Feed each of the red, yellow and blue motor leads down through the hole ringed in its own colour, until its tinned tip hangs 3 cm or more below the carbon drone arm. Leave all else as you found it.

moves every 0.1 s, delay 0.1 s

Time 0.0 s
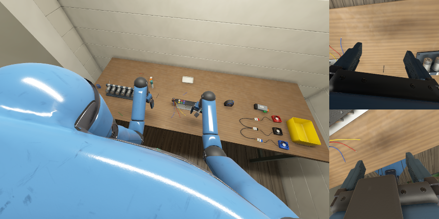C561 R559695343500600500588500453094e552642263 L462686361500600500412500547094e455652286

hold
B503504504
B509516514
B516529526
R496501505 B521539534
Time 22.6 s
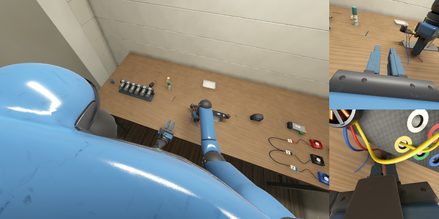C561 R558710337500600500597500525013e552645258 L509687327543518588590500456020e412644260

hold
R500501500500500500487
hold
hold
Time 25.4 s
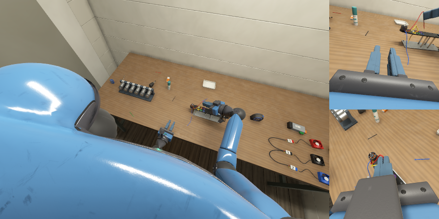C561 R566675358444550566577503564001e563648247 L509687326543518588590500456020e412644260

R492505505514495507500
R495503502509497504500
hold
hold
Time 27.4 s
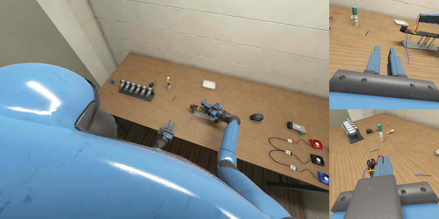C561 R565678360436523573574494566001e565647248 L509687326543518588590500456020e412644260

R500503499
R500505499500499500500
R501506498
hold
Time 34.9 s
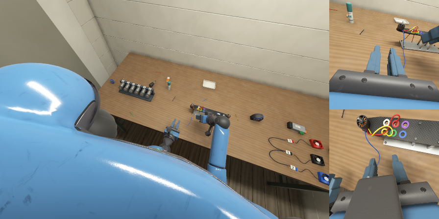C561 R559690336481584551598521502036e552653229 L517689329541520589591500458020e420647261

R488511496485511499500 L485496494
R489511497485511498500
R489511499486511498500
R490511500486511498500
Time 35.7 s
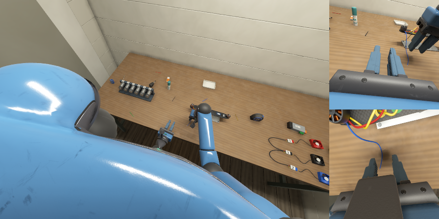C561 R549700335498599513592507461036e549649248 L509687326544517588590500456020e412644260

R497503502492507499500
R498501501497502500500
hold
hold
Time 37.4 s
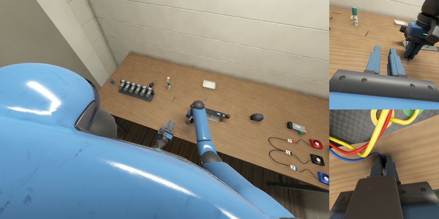C561 R548710337500600500587500451013e548645257 L509687327544517588590500456020e412644260

hold
hold
hold
hold
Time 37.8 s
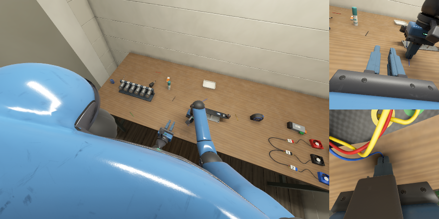C561 R548710337500600500587500451001e548645257 L509687327544517588590500456020e413644260

hold
R499494500503497500500
R499487501506494501500
R498482501510491502500
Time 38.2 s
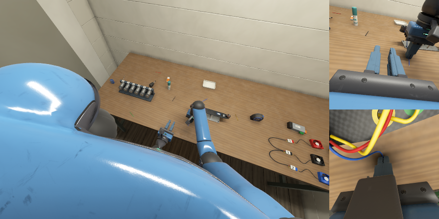C561 R547710337500600502588501453001e548646256 L509687326544517588590500456020e412644260

R498480501512488502500
R498480501513487501500
R498478503513487501500
R499478503513488502500
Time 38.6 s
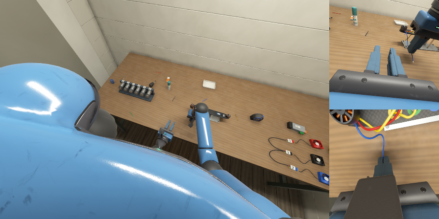C561 R546701337496598518595510469001e549649247 L509687327544517588590500456020e412644260

R501477504513488502500
R502477504513487502500
R502476505513487502500
R504477506514487502500
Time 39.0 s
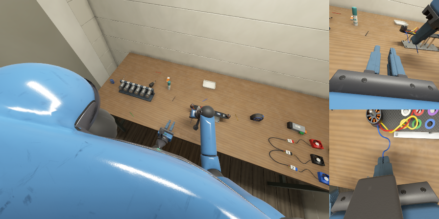C561 R547691339488592536598516491001e550652239 L509687326544517588590500456020e412644260

R506478506514487502500
R508479507513488502500
R510480509513488501500
R512483510513487501500
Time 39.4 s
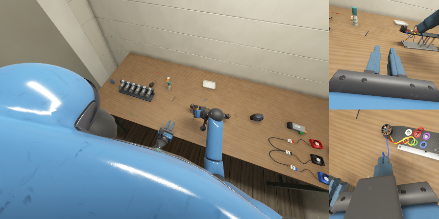C561 R549681342477583551597519514001e551652235 L509687327544517588590500456020e412644260

R513485510513487502500
R515489510513488502500
R516492511514488502500
R515495511514487502500
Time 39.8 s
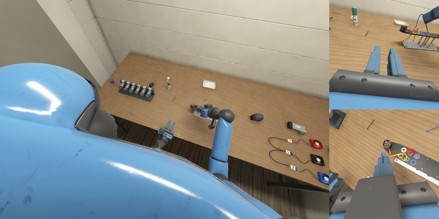C561 R555674346464571561592516536001e554652236 L509687326544517588590500456020e412644260

R515498510513487502500
R514501509513488502500
R513503509514488501500
R511505507514487501500
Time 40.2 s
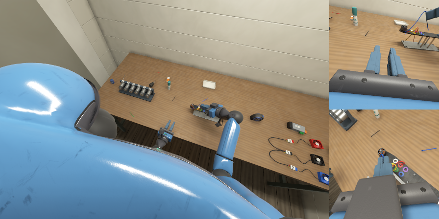C561 R561673351450556566583509556001e559651240 L509687326544517588590500456020e412644260

R509506505513487502500
R507506504513488502500
R505505503512489501500
R503503502508493500500
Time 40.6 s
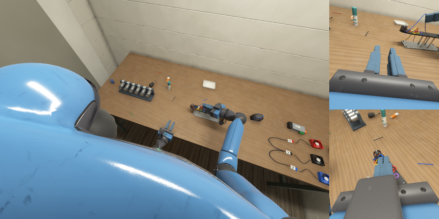C561 R566676353436541565570497571001e564648246 L509687327544517588590500456020e412644260

hold
hold
hold
hold
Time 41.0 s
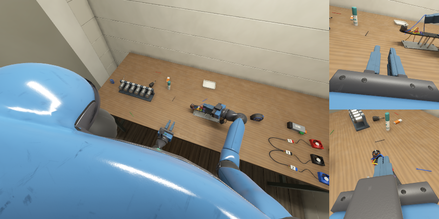C561 R566677354432536563565492575001e567647248 L509687326544517588590500456020e412644260

hold
hold
R500501498504499502500
R500502497509499505500
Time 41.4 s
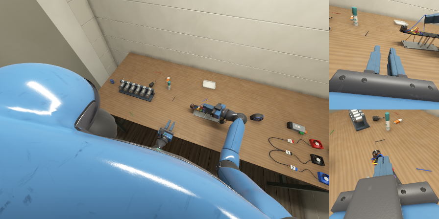C561 R566677354432536563565492575001e566647248 L509687326544517588590500456020e412644260

R501502497511500506500
R502501497510500505500
R501501498506500502500
R500500499
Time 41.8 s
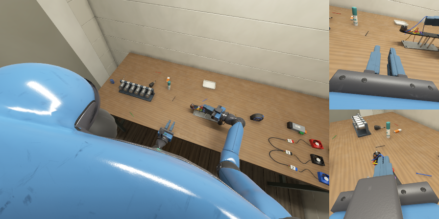C561 R567678353429522567565486574001e567647247 L509687327544517588590500456020e412644260

hold
hold
hold
R500501500
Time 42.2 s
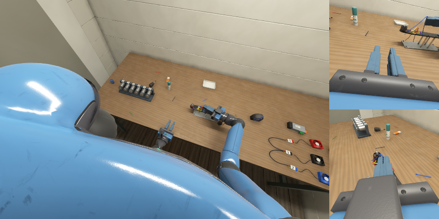C561 R567678352429520567566485574001e567647247 L509687327544517588590500456020e412644260

R500503499
R501505499499500501500
R502506500498500501500
R501504500
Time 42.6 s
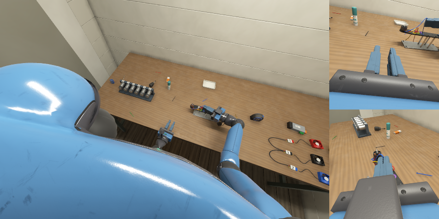C561 R567679352429520567566486574001e567647247 L509687327544517588590500456020e412644260

hold
R500500500
hold
hold
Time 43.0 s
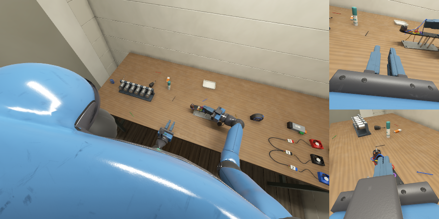C561 R567680352429521567566487574001e568647248 L509687327544517588590500456020e412644260

hold
hold
hold
R500501499 L519507505501500500493
R501503499499500501500 L538514509502500499500
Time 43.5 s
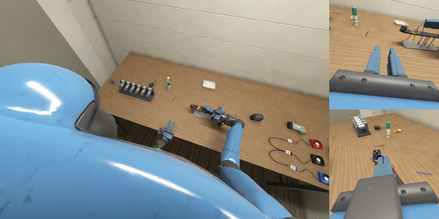C561 R567680352429521567566487574001e568647248 L509687326544517588590500456020e412644260

R502504500 L548514509502500499500
R503504500 L549512507501500499500
R502504499500500501500 L550510505501500499500
R501503499 L549508504502500499500
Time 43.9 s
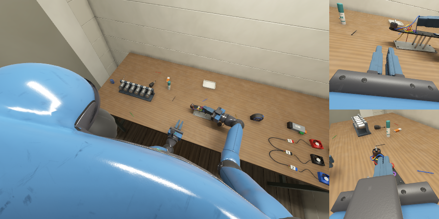C561 R568682352428521567566488574001e568646248 L528693330544514589590500456013e431651264

R500503499499500501500 L548505504502500499500
R500503499498500501500 L547504505501500500500
R501503499498500501500 L545503509501500500500
R502503500497500501500 L542502512502500499500
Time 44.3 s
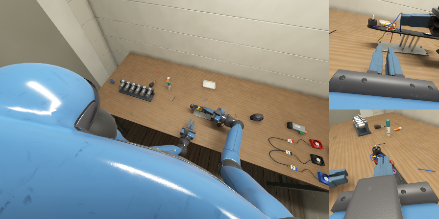C561 R568683352428521566566490574001e569646249 L550696332544510589590500456013e454654268

R501503500497500501500 L535501518502500499500
R500502500498500500500 L528500523501500499500
R499501500499500500500 L520500525
L514500525
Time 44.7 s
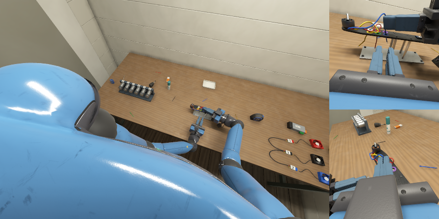C561 R568685352428522566566494575001e569646249 L566697340543507590590500457013e473652273

L510500522
L507500516
L504500508
hold
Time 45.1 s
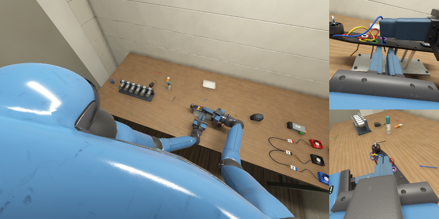C561 R568685352428522566566494575001e570646249 L571697349543507590590500457013e481649277

hold
L499499499500500500487
hold
L500500500
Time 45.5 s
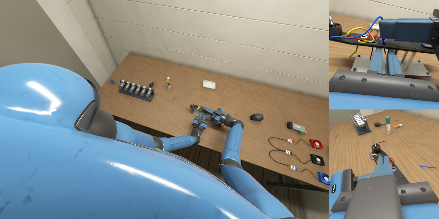C561 R568685352428522566566494575001e570646250 L572697350543507590590500456013e482649277

hold
hold
hold
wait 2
R500500500500500500510
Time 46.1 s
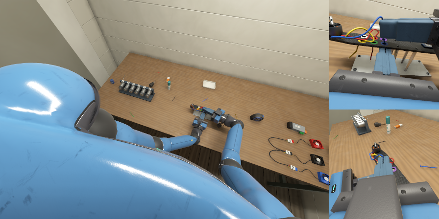C561 R568685352428522566566494575001e570646250 L572697350543507590590500457001e482649277

R500500500500500500509
hold
hold
hold
hold
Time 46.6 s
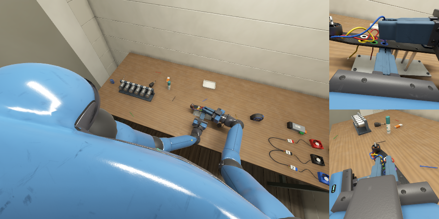C561 R568685352428522566566494575010e570646250 L572697350543507590590500457001e482649277

R502498498 L500500500499500501500
R505496495 L500502500497500502500
R508495492 L500505499495500502500
R510494491 L500508498493500503500
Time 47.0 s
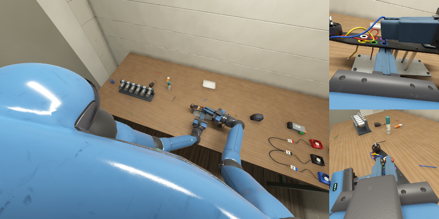C561 R569684351428522566566494575010e570646249 L572697350543510590590500457001e481649277

R512493489 L499509499491500504500
R513492488 L499509499490500505500
R511492489 L500509499490500505500
R509493491 L500509498491501505500
